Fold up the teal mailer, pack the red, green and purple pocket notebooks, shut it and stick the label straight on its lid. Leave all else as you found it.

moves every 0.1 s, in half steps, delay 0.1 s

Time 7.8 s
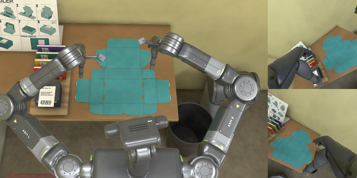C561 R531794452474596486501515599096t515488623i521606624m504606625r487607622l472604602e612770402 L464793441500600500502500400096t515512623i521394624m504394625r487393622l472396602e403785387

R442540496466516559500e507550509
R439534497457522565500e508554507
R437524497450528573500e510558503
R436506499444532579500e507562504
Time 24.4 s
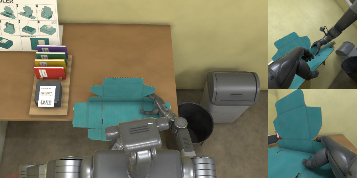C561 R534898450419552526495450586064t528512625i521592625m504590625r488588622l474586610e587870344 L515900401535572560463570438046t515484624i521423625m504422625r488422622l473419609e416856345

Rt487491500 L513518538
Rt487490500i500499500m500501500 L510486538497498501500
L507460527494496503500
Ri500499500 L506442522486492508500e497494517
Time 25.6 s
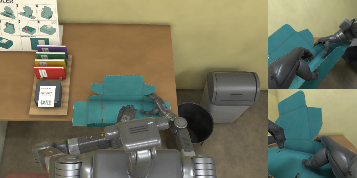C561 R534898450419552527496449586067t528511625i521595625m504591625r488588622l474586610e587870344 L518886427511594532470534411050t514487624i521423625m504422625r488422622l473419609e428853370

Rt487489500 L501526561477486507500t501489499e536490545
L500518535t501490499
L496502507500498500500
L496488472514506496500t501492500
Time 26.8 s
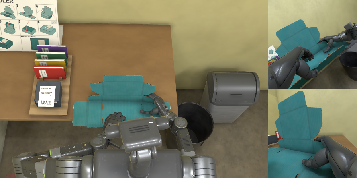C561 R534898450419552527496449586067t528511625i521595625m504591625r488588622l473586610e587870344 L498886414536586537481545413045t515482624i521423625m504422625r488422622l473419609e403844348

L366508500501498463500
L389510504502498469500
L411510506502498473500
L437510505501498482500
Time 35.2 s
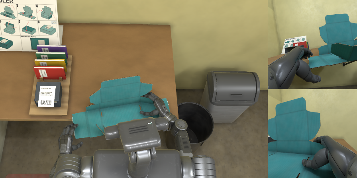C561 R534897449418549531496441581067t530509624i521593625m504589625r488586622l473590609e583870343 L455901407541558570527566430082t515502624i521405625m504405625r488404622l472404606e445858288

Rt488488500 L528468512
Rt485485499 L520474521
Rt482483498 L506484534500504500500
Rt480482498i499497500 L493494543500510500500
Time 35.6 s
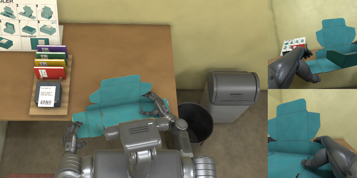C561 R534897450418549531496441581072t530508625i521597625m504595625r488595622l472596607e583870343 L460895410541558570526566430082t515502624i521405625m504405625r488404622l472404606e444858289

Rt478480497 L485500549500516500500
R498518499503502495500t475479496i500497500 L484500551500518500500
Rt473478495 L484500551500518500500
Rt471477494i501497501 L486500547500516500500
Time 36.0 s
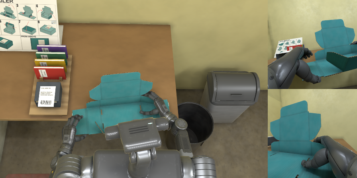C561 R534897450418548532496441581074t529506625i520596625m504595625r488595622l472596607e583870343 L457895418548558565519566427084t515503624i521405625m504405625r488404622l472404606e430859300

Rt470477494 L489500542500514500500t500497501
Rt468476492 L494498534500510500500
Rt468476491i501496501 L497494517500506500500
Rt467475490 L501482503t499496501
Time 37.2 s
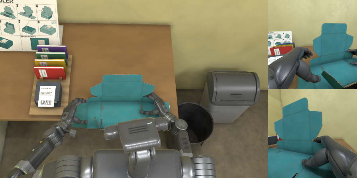C561 R534897450419549532496441581070t530510625i521596625m504593625r488590622l473591609e583871343 L464877429565569532507536407082t515502624i521405625m504405625r488404622l472404606e392832330

L518480517469510493500e466424582
L513484517473508495500
L514486515475506495500
L514482515477506496500
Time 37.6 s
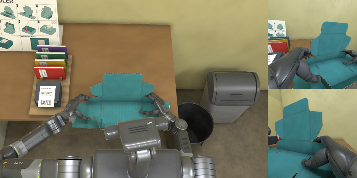C561 R534897450419549532496441581070t530510625i521597625m504594625r488590622l473591609e583871343 L467874431569571516503519402082t515502624i521405625m504405625r488404622l472404606e387818345

L508488514481506496500
Rt485488500 L504492509
hold
hold
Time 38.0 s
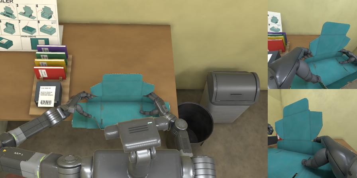C561 R534897450419549532496441581070t530510625i521597625m504594625r488590622l473591609e583871343 L468871432571570506501509400082t515502624i521405625m504405625r488404622l472404606e386811351

hold
R497518501t485487499
R501500503500500500500
hold
hold
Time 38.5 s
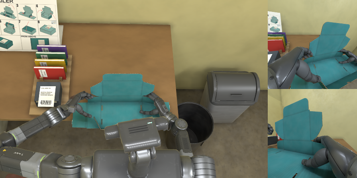C561 R534896450418548531496442581072t527508626i521596625m504594625r488589622l473591609e583871343 L468872432571570506501509400082t515502624i521405625m504405625r488404622l472404606e386811351

hold
hold
R502500501500500500500
hold
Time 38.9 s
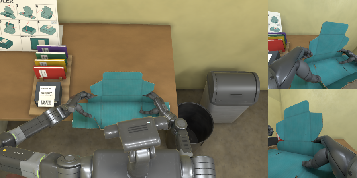C561 R534896450418548530497442582074t525505625i520595625m504594625r488590622l473591609e583871343 L468872433571570506500509400082t515502624i521405625m504405625r488404622l472404606e386811351

hold
hold
hold
R503500499500500500500
hold
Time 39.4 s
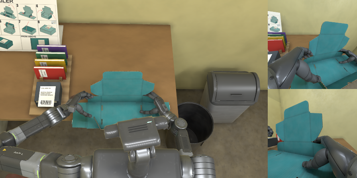C561 R533896450417547531497442582075t524504625i520595625m504594625r488589622l473591609e583871343 L468872433571570506500509400082t515502624i521405625m504405625r488404622l472404606e386811351

hold
R503502499
hold
R503512499503500495500i501500500m500501500r500501500l500501500 L505496508496498500500
R504528498506500490500i501501500m500502500r500504500l500504499 L506490517488496500500
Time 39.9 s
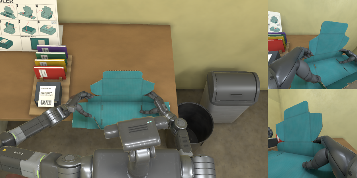C561 R533896450417547531498442582075t524504625i520595625m504594625r488590622l473591609e583871343 L468871433571570506501507400082t515502624i521405625m504405625r488404622l472404606e386811352

R504530498506500490500i501502500m500503500r500507500l499506498 L507488532486496501500
R501528498t491491499r500507500l499506497 L506490545490498501500
Rt489486499 L505496554495498501500
Rt486483498i499497501l500502499 L503498558
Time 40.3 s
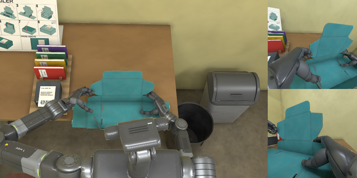C561 R534897450418549531496441581076t531508625i521601624m504597625r488597622l472595607e583871343 L469870442571571502503500400082t515502624i521405625m504405625r488404622l472404606e388808360

Rt482481498i499495502 L502500543498500499500
Rt479479497i499494502 L500498523
Rt476478496i500492502 L495502492m501499500
Rt474477494i501491502 L488506465
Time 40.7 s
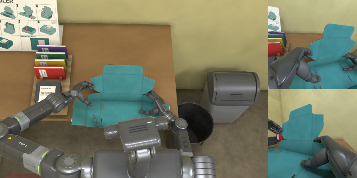C561 R534897451418548531496441581078t531506626i520601625m504597625r488597622l472596607e583871343 L468870445571570502503500400082t515502624i521405625m504405625r488404622l472404606e389807364

Rt471475493i501491502 L473514456501504510500
Rt469474492i501491502 L455524466500510523500e486472480
Rt467473490 L448538490501518533500e496466507
Rt463473488 L450552510503524539500
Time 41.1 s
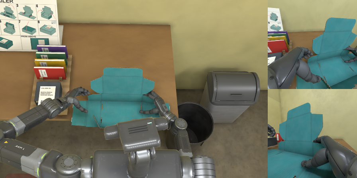C561 R534896451418547532498441581077t528505626i520596626m504597625r488597622l472596607e582871343 L460875438561579498497501400082t515502624i521405625m504405625r488404622l472404606e387803360

Rt464471487 L460564528504528537500
Rt463472487 L473568542502530532500
Rt465473488i503496500 L485560549503526523500
R500530496t463476488i503497500 L497544549502520513500
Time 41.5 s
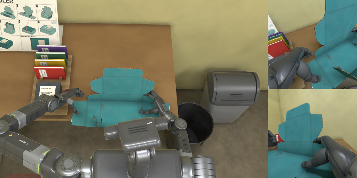C561 R534896451418546532499442581077t527503626i520594626m504597625r488597622l472596606e582871343 L453888445542590490477500403082t515502624i521405625m504405625r488404622l472404606e392806369

Rt462478488 L501526533501512505500
Rt461479488i503500500 L502510517
Rt462480488i503500500
Rt464481489i503500500 L501498503500500500500
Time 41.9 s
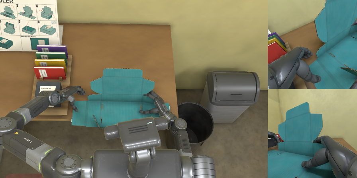C561 R534896450417547532499442582076t526505626i520595625m504597625r488597622l472596606e582871343 L452892449539591489472500404082t515502624i521405625m504405625r488404622l472404606e395810372

Rt466482490 L502500504
Rt466483491
Rt466485492i504499501 L504502505498502499500t500498500i500502500r500502500l501501501
Rt467484492 L508502514497506494500m500502500
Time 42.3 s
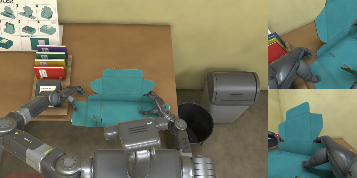C561 R534896450417546532499442582076t527506625i520597625m504597625r488597622l472596606e582871343 L453892449539591488472500404082t515501624i521405625m504405625r488405622l472404607e395810372

Rt468483492 L516504521495512485500
Rt470482493 L524506523491518476500
L533508515488520470500
Rt471482493 L537506496488514472500
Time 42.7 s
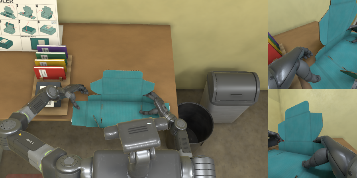C561 R534896450417547531498442581076t527506625i522597625m504597625r488597622l472596606e582871343 L457893452551583478461499408078t515500624i520406625m504406625r488406622l473405607e401820375

Rt472482493 L537504477493508480500
Rt473481493i501497500 L534500462495502488500
Rt474481494i500497501 L535502453496496491500e480496474
Rt475481494 L541502454494486487500i501501501
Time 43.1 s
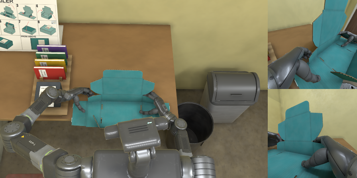C561 R534897450418547531498442581076t528506625i523597625m504597625r488597622l472596606e582871343 L464893445559576474459500409079t515500624i520406625m504406625r488406622l473405607e400823372

Rt476481494 L549504459493476484500
Rt477481494i500497500 L561504467494464490500
Rt478481495i499496500 L569502473498456496500
Rt479481495 L570496483499460497500
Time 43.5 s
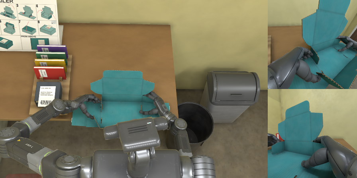C561 R534897450418548532497441581076t529506625i522597625m504597625r488597622l472596606e582871343 L476893438569571487482499402078t515500624i521407626m504407625r488406622l473405607e396820369

Rt480480495 L567492493499472497500i501501500
Rt482480495 L558494500500482500500e530454567
Rt483480495 L548496501502486501500e530468552
Rt484480495 L532498500499490502500t502500501i501499500e522482534
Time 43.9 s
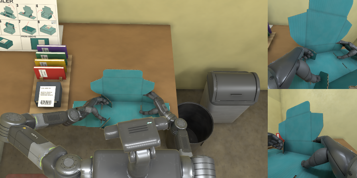C561 R534897451418548531497441581077t530506624i522597625m504597625r488597622l472596606e582871343 L487892437571570498498500400077t514500624i521408626m504407625r488406622l473405607e401811381

Li501498500e511492516
Ri499496501
Rt482481496 L503500502t501500500i500498500
Lt500498500i499501500m500501500
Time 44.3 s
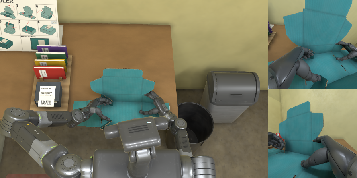C561 R534897451418548532497441581077t531505624i521598625m504597625r488597622l472596606e582871344 L489892437571570499500499400078t515499625i522407626m504407625r488406622l473405607e403810383

Ri499495501 Lt500493500i499504500m500502500
Lt500490500i499506500m500503500
Lt500492500i500503500
Ri500494502 Lt500497500m500501500
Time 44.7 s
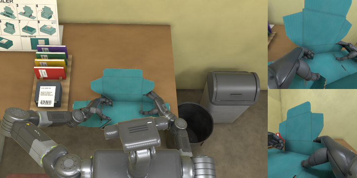C561 R534897451418548532497441581077t531505624i521598625m504597625r488597622l472596606e582871344 L489892437571570499500499400065t515491625i521412626m504409625r488406622l473405607e403810383

Lt500502500i500498500m500499500
Lt500504500
L490500501t500505500i500497500
Ri499492501 L473498503t500507500i500495500m500497500r500499500l500499500
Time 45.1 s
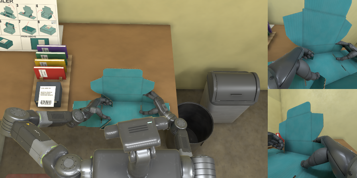C561 R534897451418548532497441580078t531505624i521599626m504597625r488597622l472596606e582871344 L489892437571570499500499400068t515492625i521411626m504409625r488406622l473405607e402810382

L445496503502500501500t500509499i500494499m500496500r500498500
Ri499492501 L423494501503502502500t500508499i500495499l500499500
L408492490513506510500t500506499i500496499
Rt482481496 L407490477522512518500t500502500i500498500
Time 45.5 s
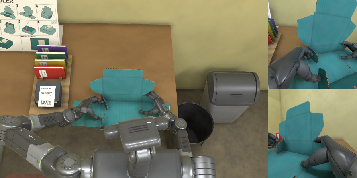C561 R534897451418548532497441580077t531505624i521597626m504597625r488597622l472596606e582871344 L474891436569572501498503400081t515501624i521405625m504405625r488404622l473404607e394811371

L412496460533508522500
L425506446541500522500
L445520433546486516500
L464536423552470507500
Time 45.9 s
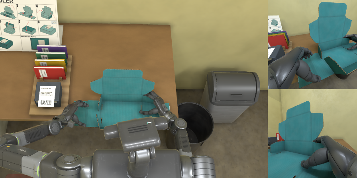C561 R534897451418548532497441580077t530505624i521596626m504597625r488597622l472596606e582871344 L456893425556578527498534406082t515502624i521404625m504405625r488404622l473405607e386813351

L474548418552460498500
L479554418553456496500
Ri500495500 L483544434544462496500
L489534452532472498500
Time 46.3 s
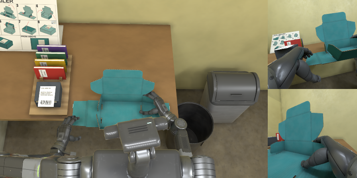C561 R534897451418548532497441580076t530505624i521596625m504597625r488597622l472596606e582871344 L451901412546564562520560423082t515502624i521404625m504405625r488404622l473405607e390826345

L494518475519482499500
Rt482481496 L500508493507492500500
Ri500497501
hold
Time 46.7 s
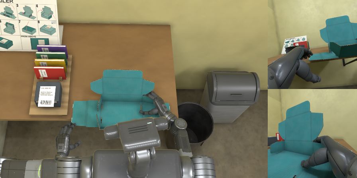C561 R534897451418548532497441581076t531505624i521595625m504597625r488597622l472596606e582871344 L450903409542558570526566430082t515502624i521404625m504405625r488404622l473405607e393831344

Ri500497501
Rt482481496i500497501
Lt500499500i500502500m500501500r500501500l500501501
L502516497504500500500t500495500i500506500m500505500r500505500l500505502
L502536492511498502500l500504502
L501556494512498503500t500495500i500506500m500505500r500505500
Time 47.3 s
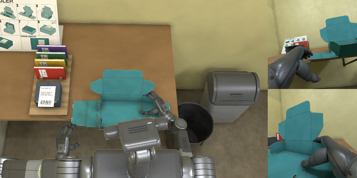C561 R534897451418548532497441581076t531505624i521597625m504597625r488597622l472596606e582871344 L450908408541555573526570433073t515497624i521410625m504409625r488409622l473409609e395835344

L503564506510498503500t500499500i500501500m499500500r500504500l500502501
L503554527505498503500t500495500i500503500m500501500
L504530549502498501500t500498500m500503500e529526526
L502490548t500497500i500503500m500502500
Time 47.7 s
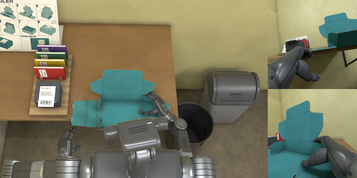C561 R534897451418548532497441581076t531506624i521597625m504597625r488597622l472596606e582871344 L450917413540552575526573436067t515494624i521412625m504411625r488412622l473410609e403844347

L502456532t499500500i501500500m500502500
L508428514496500495500t499500500i500499500
L519414504494502490500t500501500
L534412501491502483500t501500500
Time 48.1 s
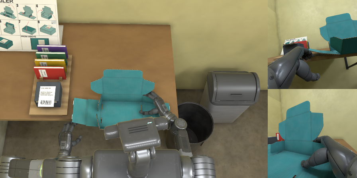C561 R534897451418548532497441581076t531505624i521597625m504597625r488597622l472596606e582871343 L452904416542553574528570434066t515494624i521414625m504412625r488412622l473410609e397836347

L549416499489502480500e473460498
L562428497487500478500e485474503
L570438495487500478500e495490504
R501522494 L572456496488498493500e507508509
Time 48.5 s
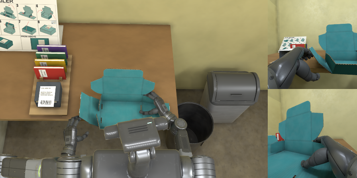C561 R534897451418548532497441581077t531505624i521597625m504597625r488597622l472596606e582871344 L465888415550552569538558428067t515494624i520412625m504412625r488412622l473410609e393831347

L575470498490494513500i501499500e519526516
R501522494 L572482503493490531500
R502524492 L570490507493490540500
Ri500495501 L552496522492490537500i501502501
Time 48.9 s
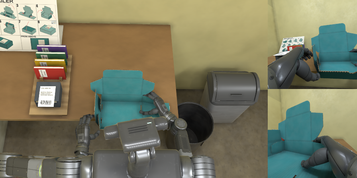C561 R534897450418548532497441580076t530506624i521597625m504597625r488597622l472596606e582871343 L479885415533565569531561427067t515494624i521411625m504412625r488412622l473410609e399838350

L531496539490492529500
R501522494 L518494548488494528500
L518494545488498532500i501499500
R501524494 L523496537487506550500t500495500i500501500m500501500r500505500l500504500e526500550
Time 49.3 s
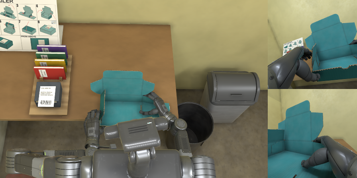C561 R534897450418548532497441580076t530506624i521597625m504597625r488597622l472596606e582871343 L481885422518574565523561424068t515495624i521412626m504412625r488412622l473410609e404842357

L529502526483514569500t500491500i500502500m500502500e532498560
L533508519478520577500
L531514514475520578500t500492500i502503500m500502500r500502500l500501500
L524518510480518569500m500502500r500502500l500502500
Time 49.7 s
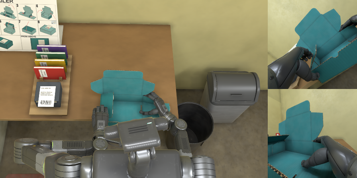C561 R534897450418548532497441580075t530507624i521597625m504597625r488597622l472596606e582871343 L485886425484583554485552416062t515491624i519412626m504414625r488417622l473414609e412842369

L515522506485514556500t500497500m500501500
L507522504491510543500t501499500i501501500
L502522504495508532500t501500500
L500516504496504519500t500501500i501500500
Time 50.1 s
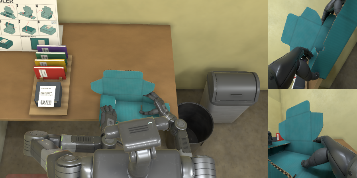C561 R534897450418547532497441580075t530507624i521597625m504597625r488597622l472596606e582871343 L487889425462578550464538415061t515490624i520413625m504415625r488418622l473416609e419843375

Lm500499500
L498502503499500502500t500501500
L498502503
Ri501494501
